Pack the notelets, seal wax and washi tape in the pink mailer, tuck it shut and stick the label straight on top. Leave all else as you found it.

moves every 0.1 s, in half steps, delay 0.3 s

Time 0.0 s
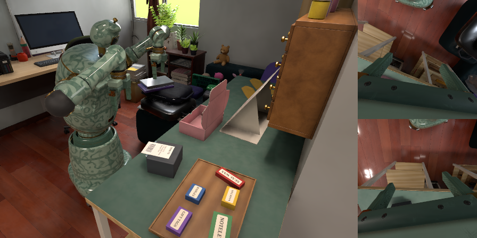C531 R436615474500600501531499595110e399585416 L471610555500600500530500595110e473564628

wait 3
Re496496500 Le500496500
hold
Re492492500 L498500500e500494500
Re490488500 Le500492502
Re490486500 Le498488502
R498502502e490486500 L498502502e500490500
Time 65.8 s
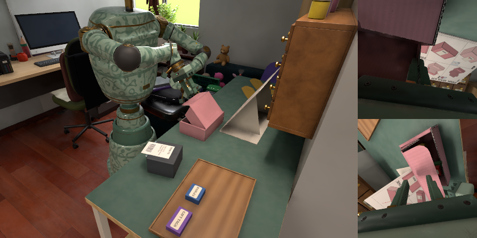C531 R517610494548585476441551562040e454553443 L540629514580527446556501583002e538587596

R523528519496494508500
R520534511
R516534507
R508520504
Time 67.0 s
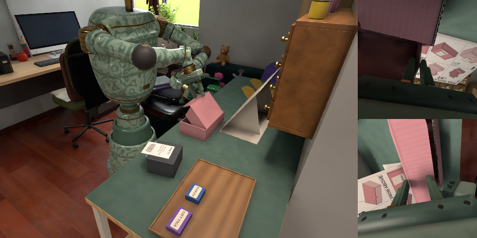C531 R526618502537589475426545550039e466556457 L540629514579528446556501583013e538587596

L488490560506508504540
L519498573508514508540e523450587
L543504574510518512540e522428609
L550510550510518512540e511432590
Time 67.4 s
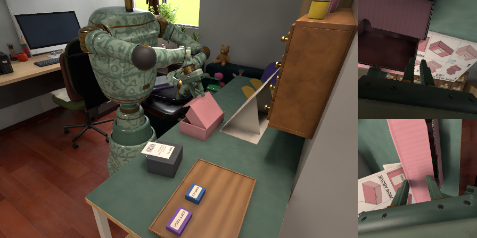C531 R526618502537589475426545550040e466556456 L534627522578529444558501581015e537588601

L547516518508516510539
L542520494506512508500
L539520479506510506500
L537518471506512506500e506486494
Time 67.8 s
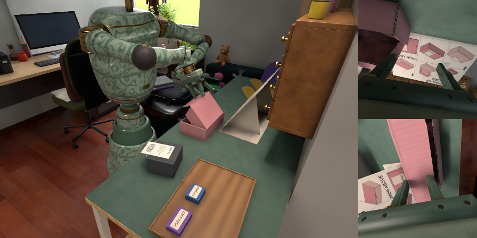C531 R526618502537589475426545550040e466556456 L543629534568539438568500573107e541575621

L537518471506510508500e504490492
L531514471504506504500e505492482
L521510471
L511506482
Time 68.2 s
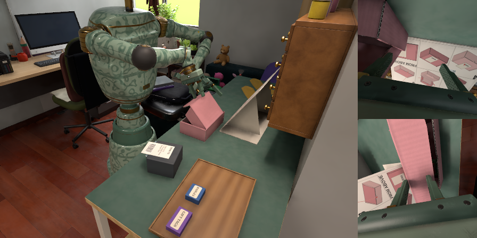C531 R526618502537589475426545550040e466556456 L552633529560545434574500567110e543570622

L504502494500500502500
hold
L498498502
hold
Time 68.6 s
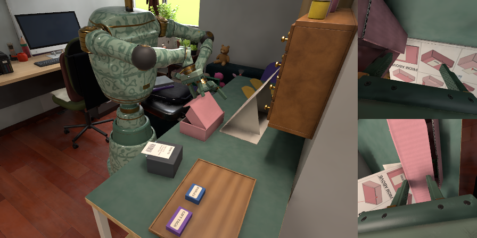C531 R526618502537589475426545550040e466556456 L556635524558547433575500566110e544569618

hold
hold
R500502498
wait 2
L500500498
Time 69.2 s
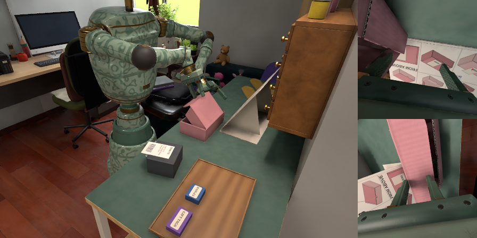C531 R526618502537589475426545550040e466556456 L556635524558547433576500566110e544569618

L500506494
L500514490
L500518492
L500518498
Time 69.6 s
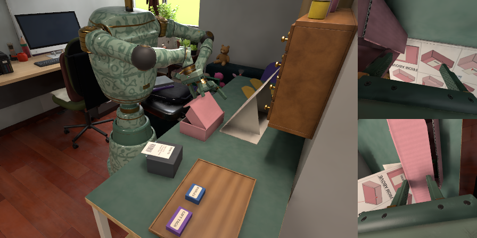C531 R526619502538589475426545550040e466556456 L556635524558547433576500566110e544569618

L498518502
L496516502
L498512502
R500500500
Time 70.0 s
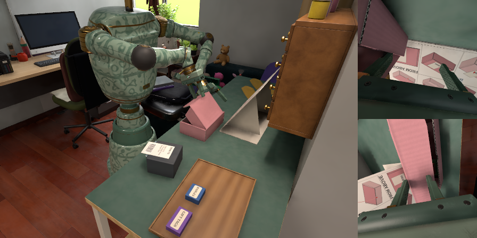C531 R526619502538589475426545550040e466556456 L556638522558546433575501566109e543571616

hold
hold
R506508496500498500500
R510516492
R510522490
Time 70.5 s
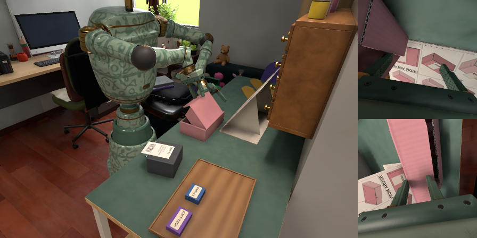C531 R526619502538589474426545550040e466556456 L556638523558545432575503566109e543572617

R506524494 L500514500
R504526496
R506528496
R504530496
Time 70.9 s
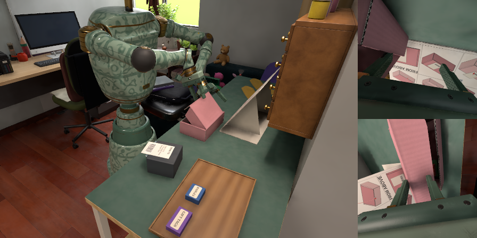C531 R527621501538589475426545549040e466558456 L556638523558545432575503566109e543572617

R502528496
R500530498
R498532500
R496530502
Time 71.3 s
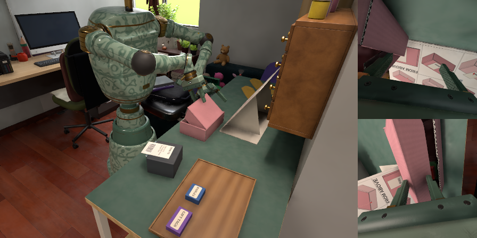C531 R527627500538589475426545549041e465562457 L556638523558545432575503566109e543572617

R496526502
R498518500
hold
hold
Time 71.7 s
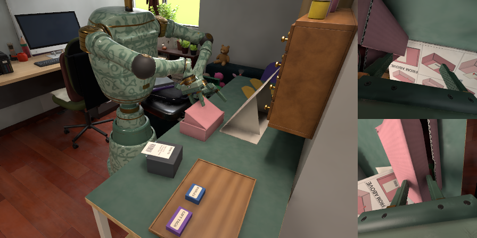C531 R526632501538589475426546549041e465566458 L556638523558545432575503566109e543572617

hold
R500512496
R494520496
R484520503
